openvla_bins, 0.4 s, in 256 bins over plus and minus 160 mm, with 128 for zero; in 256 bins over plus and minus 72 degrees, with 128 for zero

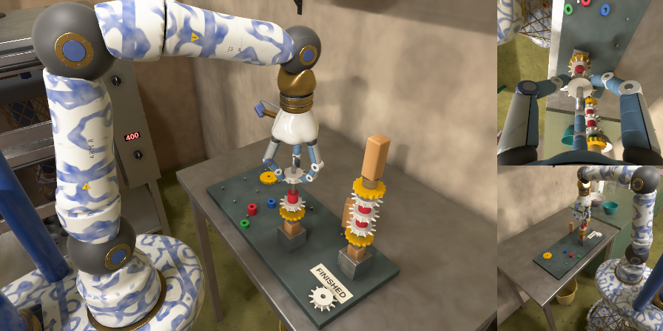R 94 13 688, 5 81 58, 96 -20 19, 39, tips 0 -28 146, 24 13 146, -23 13 145. Base. Camera 661, -5 -81 -58

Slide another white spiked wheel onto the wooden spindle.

129 149 143 128 128 128 43 128 128 128 128 128 128 128 128 128 128 128 128
